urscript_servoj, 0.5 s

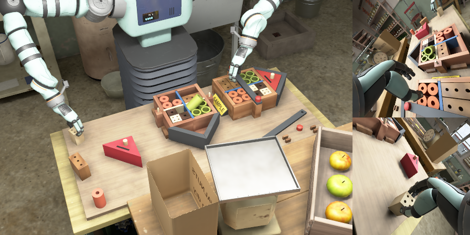R joints 53 110 -86 114 130 -13 -37, 378 -451 78, 0 0 -100, 90 43 0, 32, tips 13 17 104, 20 61 105, 5 61 105. L joints 90 78 -87 122 95 -44 28, 456 160 179, 0 -1 -100, -63 78 0, 39, tips 13 -13 105, 20 -65 105, 5 -65 105. Torso joints 249. Base. Camera 1480 -457 1107, -68 25 -69, 38 93 -4
servoj([0.9231, 1.9230, -1.5086, 1.9858, 2.2661, -0.2325, -0.6401]) # right
rq_move(154) # right
set_thumb([0.013, 0.017, 0.104]) # right
set_index([0.020, 0.061, 0.105]) # right
set_middle([0.005, 0.061, 0.105]) # right
servoj([1.5630, 1.3673, -1.5213, 2.1260, 1.6545, -0.7600, 0.4853]) # left
rq_move(131) # left
set_thumb([0.013, -0.013, 0.105]) # left
set_index([0.020, -0.065, 0.105]) # left
set_middle([0.005, -0.065, 0.105]) # left
set_torso([0.249])
set_base([0.000, 0.000, 0.0000])

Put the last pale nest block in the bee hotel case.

servoj([0.9552, 2.0116, -1.4131, 2.0718, 2.1203, -0.3432, -0.3521]) # right
rq_move(201) # right
set_thumb([0.014, 0.028, 0.102]) # right
set_index([0.019, 0.056, 0.104]) # right
set_middle([0.005, 0.056, 0.104]) # right
servoj([1.5627, 1.3686, -1.5213, 2.1271, 1.6543, -0.7594, 0.4849]) # left
set_thumb([0.012, -0.013, 0.105]) # left
set_index([0.020, -0.064, 0.105]) # left
set_base([0.000, 0.000, -0.0001])
